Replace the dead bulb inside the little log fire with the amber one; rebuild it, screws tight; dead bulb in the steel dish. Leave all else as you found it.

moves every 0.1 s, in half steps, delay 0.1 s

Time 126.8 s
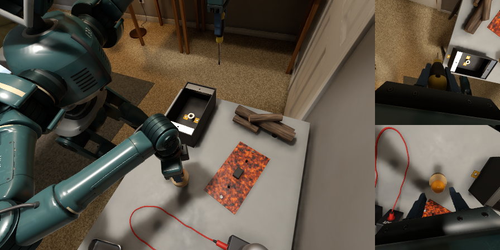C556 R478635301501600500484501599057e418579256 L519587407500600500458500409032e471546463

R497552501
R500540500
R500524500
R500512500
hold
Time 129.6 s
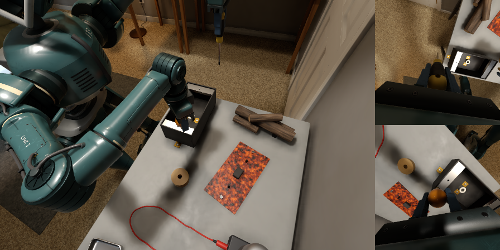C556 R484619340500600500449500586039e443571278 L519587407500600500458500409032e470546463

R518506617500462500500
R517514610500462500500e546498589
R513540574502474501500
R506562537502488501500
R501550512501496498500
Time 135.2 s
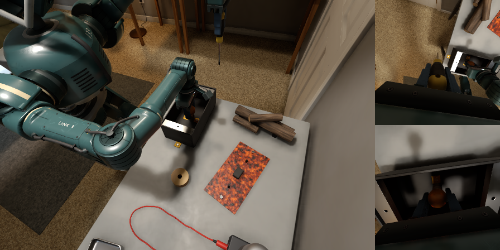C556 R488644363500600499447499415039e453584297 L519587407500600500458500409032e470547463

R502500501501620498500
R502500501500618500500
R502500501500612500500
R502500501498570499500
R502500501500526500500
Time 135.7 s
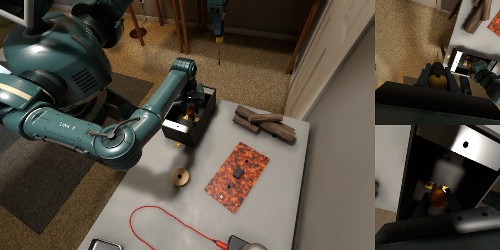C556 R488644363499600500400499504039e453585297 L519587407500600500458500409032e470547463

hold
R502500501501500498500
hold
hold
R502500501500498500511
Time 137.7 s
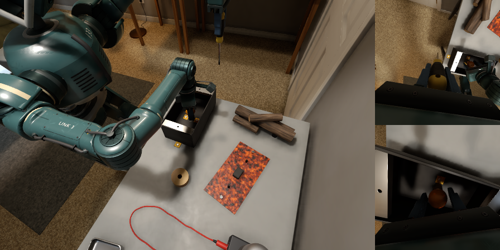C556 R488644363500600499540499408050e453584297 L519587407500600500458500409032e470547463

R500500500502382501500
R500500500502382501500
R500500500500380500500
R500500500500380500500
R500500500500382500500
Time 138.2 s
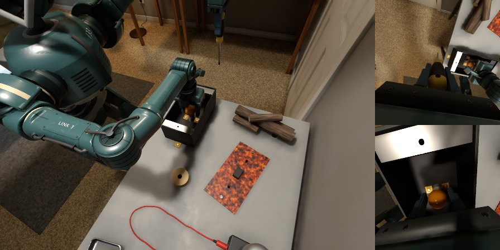C556 R488644363501600500598499482050e453584297 L519587407500600500458500409032e470547463

R500500500499382502500
R500500500499382502500
R500500500500380500500
R498500499502380501500
R498500499500382500500
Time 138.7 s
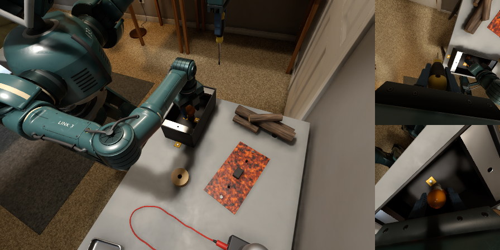C556 R488644363500600501555499584050e453583297 L519587407500600500458500409032e470547463

R500500500499382502500
R500500500499380502500
R500500500500382500500
R500500500502382501500
R500500500500390500500
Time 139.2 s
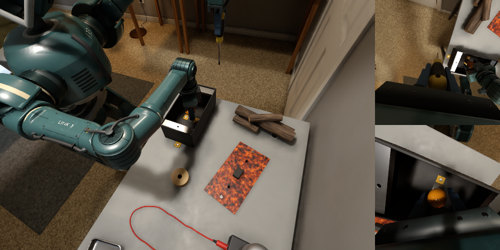C556 R488644363500600500462500592050e453583297 L519587407500600500458500409032e470547463

R500500500500430500500
hold
hold
hold
R500500500500500500487
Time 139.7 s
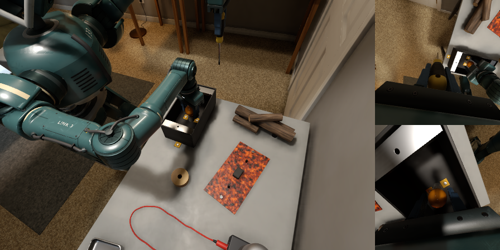C556 R488644363500600500428500569050e453583297 L519587407500600500458500409032e470547463

hold
hold
hold
R500500500500526500500e500492500
R500500500500572500500
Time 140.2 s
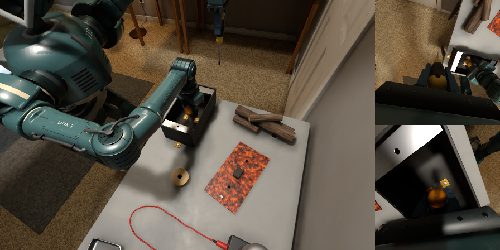C556 R488644363500600500438499578040e453582297 L519587407500600500458500409032e470546463

R500500500500606500500
R500500500500616500500
R500500500500616500500
R500500500500618500500
R499500502500618500500
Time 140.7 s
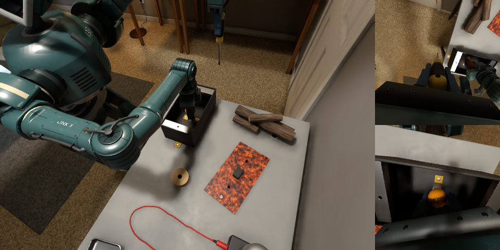C556 R488644363500600501527499596040e453583297 L519587407500600500458500409032e471546463

R499500502498618499500
R501500503498618499500
R501500503500616500500
R501500503501618498500
R501500503501618498500
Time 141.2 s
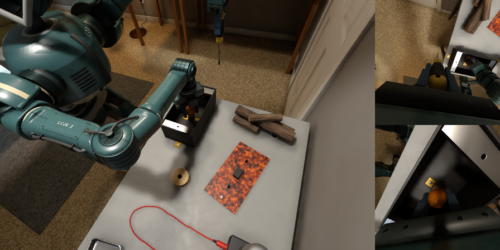C556 R488644363500600500597500523040e453583297 L519587407500600500458500409032e471546463

R501500503501620498500
R503500504501620498500e503496506
R503500504498618499500
R503500504498616499500
R503500504499620497500
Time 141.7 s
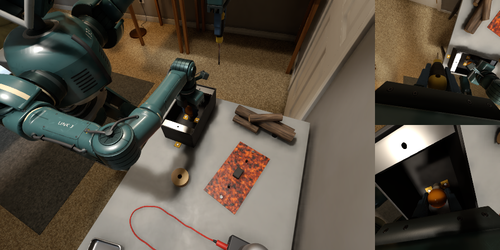C556 R487644363499600499566500425040e453583297 L519587407500600500458500409032e470547463

R504500502499618497500
R504500502499618497500
R504500502499618497500
R504500502499618497500
R504500502499618497500
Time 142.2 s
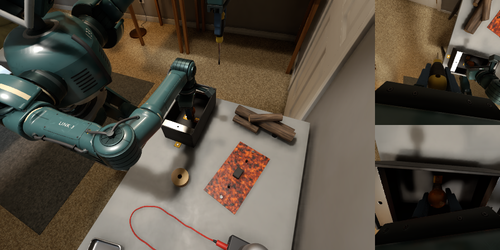C556 R487644363500600499466499406040e453584297 L519587407500600500458500409032e470547463

R504500502499620497500
R502500501501618498500
R502500501501618498500
R502500501500618500500
R502500501500594500500
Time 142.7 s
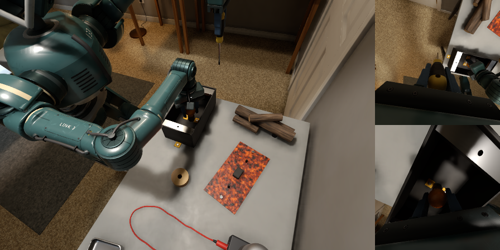C556 R488644363499600500400499494040e453586297 L519587407500600500458500409032e470547463

R502500501500550500500
hold
hold
hold
R502500501500498500511
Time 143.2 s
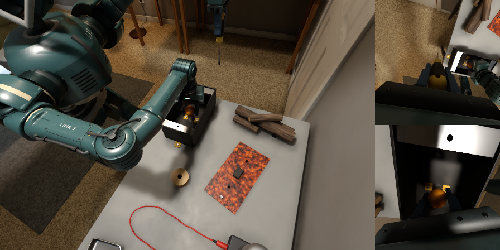C556 R488644363499600500400499507040e453586297 L519587407500600500458500409032e470547463

hold
hold
hold
R498500499500474500500
R500500500500428500500
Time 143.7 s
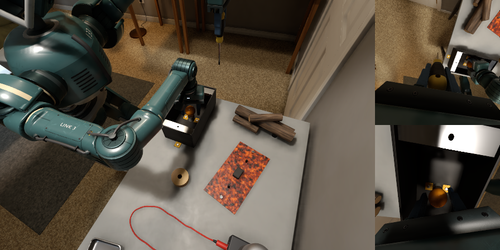C556 R488644363499600500400499500051e453586297 L519587407500600500458500409032e470547463

R501500498500394500500
R500500500500384500500
R500500500500384500500
R500500500500382500500
R500500500500382500500
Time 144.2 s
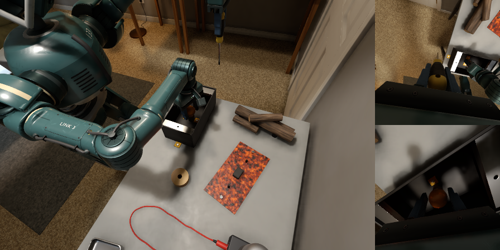C556 R488644363500600499457499410051e453585297 L519587407500600500458500409032e470547463

R500500500500382500500
R500500500502382501500
R500500500502382501500
R500500500500382500500
R500500500500382500500
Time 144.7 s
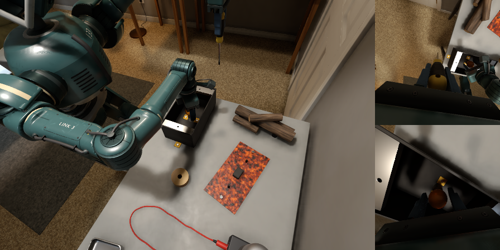C556 R488644363501600500559500419051e453585297 L519587407500600500458500409032e470547463

R500500500500382500500
R501500498500382500500
R500500500500380500500
R500500500499380502500
R500500500499382502500e500490500
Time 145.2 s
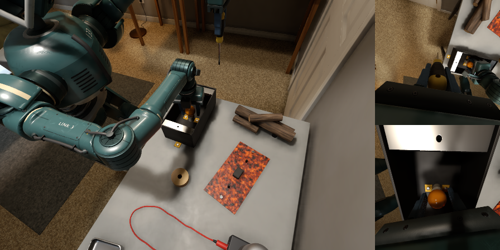C556 R488644363500600500599500513051e453584297 L519587407500600500458500409032e470547463

R500500500500382500500
R499500502502382501500
R500500500500382500500
R500500500500380500500
R500500500499382502500
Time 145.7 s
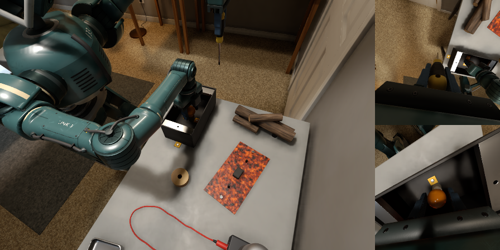C556 R488644363501600501545499589051e453583297 L519587407500600500458500409032e470547463

R500500500499382502500
R500500500500382500500
R500500500500380500500
R500500500499380502500
R500500500499406502500
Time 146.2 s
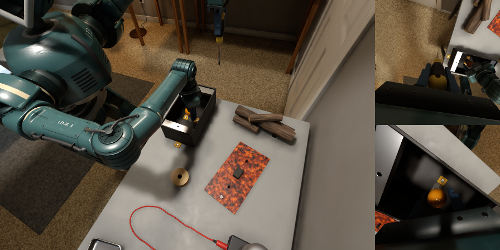C556 R488644363500600500443500582051e453583297 L519587407500600500458500409032e470547463

R500500500500454500500
hold
hold
R500500500500500500487
hold
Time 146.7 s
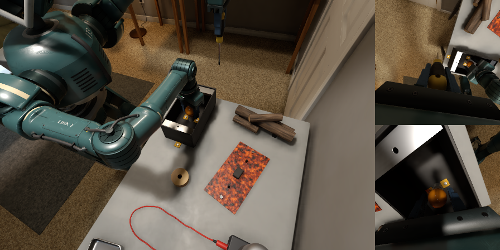C556 R488644363500600500427500569042e453583297 L519587407500600500458500409032e470547463

hold
hold
R500500500500508500500
R500500500500548500500
R500500500500592500500
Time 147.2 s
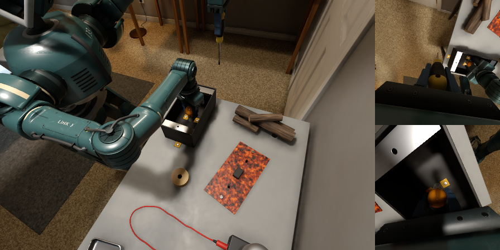C556 R488644363500600500438500578040e453583297 L519587407500600500458500409032e470547463

R500500500500614500500
R500500500501620498500
R499500502501622498500
R499500502500622500500
R499500502500622500500
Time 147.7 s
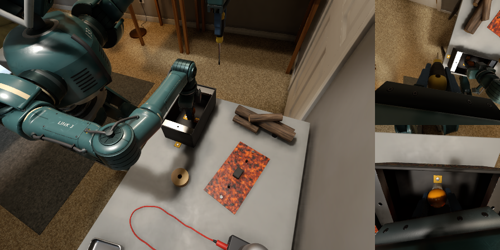C556 R488645363500600500548500587040e453583297 L519587407500600500458500409032e470547463

R499500502501620498500e499494497
R499500502501620498500
R500500504500618500500
R500500504500620500500
R500500504501620498500
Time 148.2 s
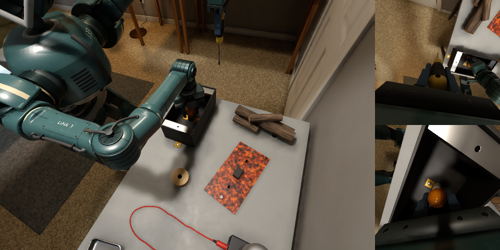C556 R488645363500600500600500508040e453583297 L519587407500600500458500409032e470547463

R503500504501620498500
R503500504501620498500
R503500504499620497500
R503500504499620497500
R503500504499620497500
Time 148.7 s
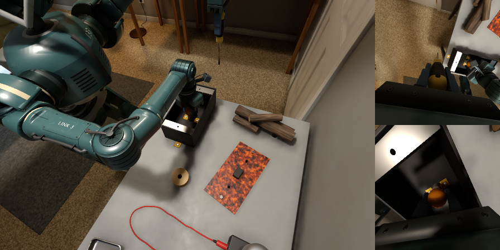C556 R487645363500600499545500411040e453584297 L519587407500600500458500409032e470547463

R504500502499620497500
R504500502499622497500
R504500502499618497500
R504500502501606498500
R504500502500592500500
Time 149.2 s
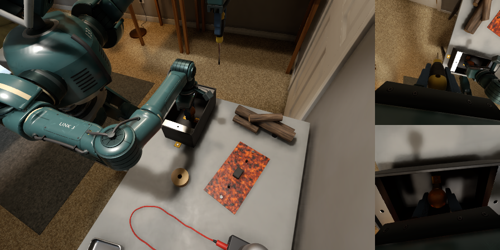C556 R487645363500600500453500412040e453586297 L519587407500600500458500409032e470547463

R504500500500580500500
R502500501498572499500
R501500503499562497500
R501500503500552500500
R501498503500530500500
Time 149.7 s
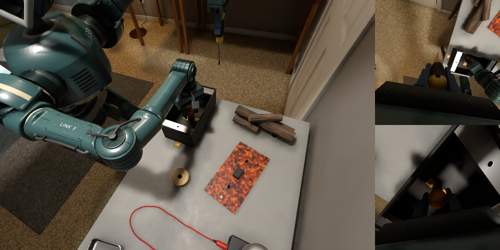C556 R488645363500600499411499454040e453586297 L519587407500600500458500409032e470547463

hold
hold
R500500500
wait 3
R500500500500500500511
hold
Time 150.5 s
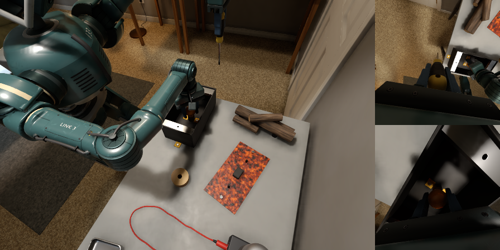C556 R488645363499600499409499458042e453586297 L519587407500600500458500409032e470547463

hold
hold
hold
R502490501
R501476503
R501458503
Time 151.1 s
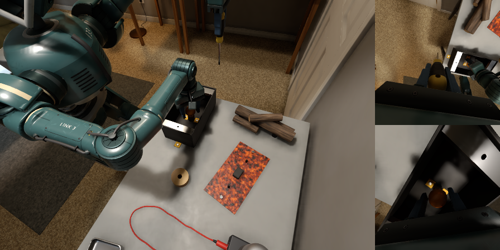C556 R488642363499600499409499458050e453585297 L519587407500600500458500409032e470547463

R499444502
R501428498
R503420495
R512418472504496497500
R523426447505488496500
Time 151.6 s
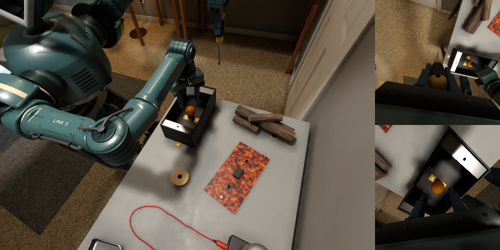C556 R489622359501600501410501456050e453576296 L519587407500600500458500409032e470547463

R535452424510462485500
R542478414516432474497
R546494411520416465500
R545502417521410464500
R543502421516410456500
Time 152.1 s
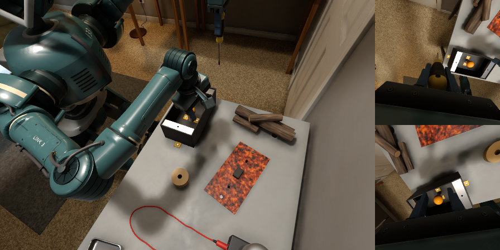C556 R500618340518596520451527417047e440579274 L519587407500600500458500409032e470547463

R540500422511414449500
R538496423504418444500
R538494423502424440500
R538492423496430437500
R535492419492434433500
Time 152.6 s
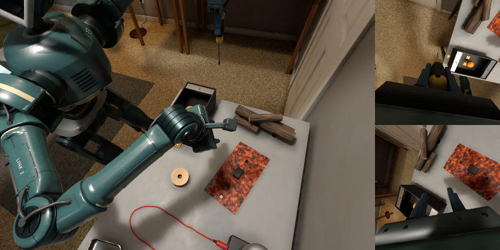C556 R511616317543577547541530414047e423589260 L519587407500600500458500409032e470547463

R534500416489440434500
R535514415491446439500
R534534421493454449500e487552504
R529564436496474469500e498554512
R523586460497490487500e509546518
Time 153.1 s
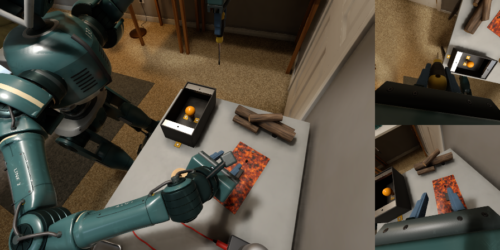C556 R519626297552560561576500435047e416601258 L519587407500600500458500409032e470547463

R522588489
R519570507
R509540509
R504510502
hold
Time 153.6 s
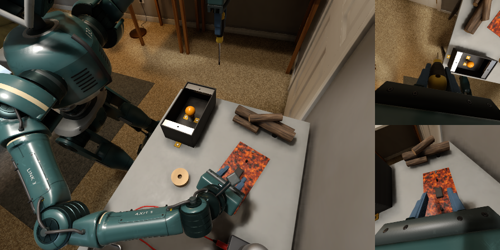C556 R522637297552560561576500435047e419607262 L519587407500600500458500409032e470547463

hold
hold
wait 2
R510522512
R519542524
R521552529
